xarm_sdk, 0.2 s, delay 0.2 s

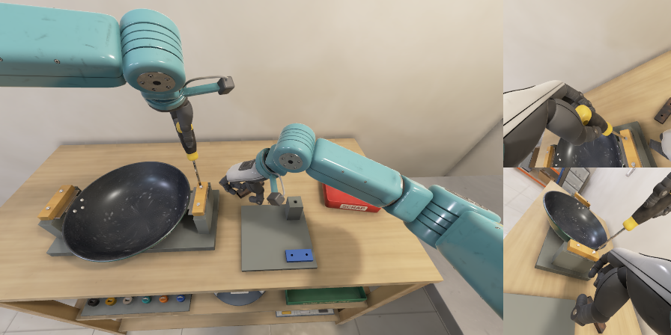R 459 3 143, 0 0 -100, 48 88 0, 23, tips 16 21 106, 17 73 108, 6 44 74. L 516 121 302, 0 0 -100, -93 -36 0, 22, tips 16 -26 124, 24 -64 126, 6 -63 125. Base. Head -3 46. Camera 144 -4 578, 70 -4 -72, -5 -100 0
right.set_servo_cartesian([458.9, 2.6, 142.9, -179.8, 0.0, 151.2])
right.set_gripper_position(203)
right.move_thumb(16.3, 20.6, 106.3)
right.move_index(16.8, 73.3, 108.1)
right.move_middle(6.5, 43.7, 74.1)
left.set_servo_cartesian([516.1, 120.9, 302.0, -179.9, -0.2, -68.6])
left.set_gripper_position(199)
left.move_thumb(15.9, -26.1, 124.4)
left.move_index(24.1, -64.3, 125.7)
left.move_middle(5.8, -62.8, 125.3)
base.move(0.0, 0.0, 0.0)
head.move(-2.9, 45.7)

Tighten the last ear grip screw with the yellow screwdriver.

right.set_servo_cartesian([458.8, 2.5, 142.3, -179.9, -0.1, 151.2])
right.move_thumb(16.2, 20.5, 106.3)
right.move_index(17.1, 73.7, 108.1)
right.move_middle(6.5, 43.7, 74.3)
left.set_servo_cartesian([513.0, 123.0, 301.5, -179.9, 0.0, -13.0])
left.set_gripper_position(68)
left.move_thumb(18.2, -47.8, 117.6)
left.move_index(21.3, -51.0, 121.6)
left.move_middle(5.6, -54.7, 122.2)
